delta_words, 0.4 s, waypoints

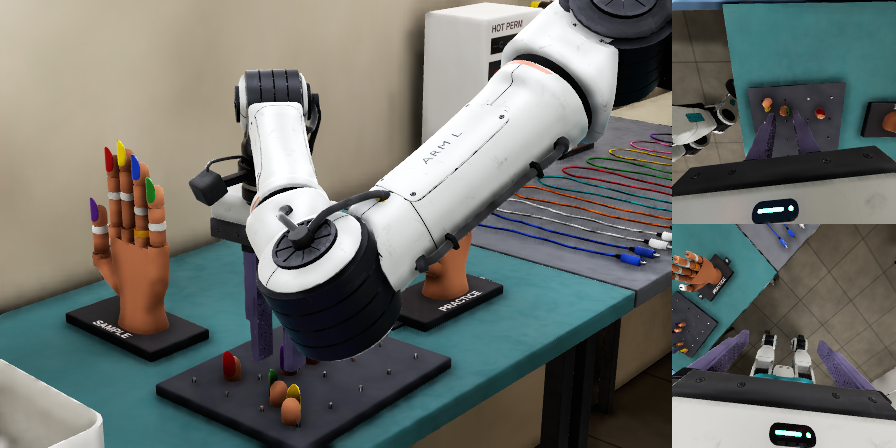R 442 204 1162, 0 100 0, 100 0 -9, 128. L -58 479 997, 0 100 0, -82 0 57, 30. Camera 553, 0 32 95, 100 0 0

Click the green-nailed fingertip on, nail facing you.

R right 0 L down 40 tipaway 0
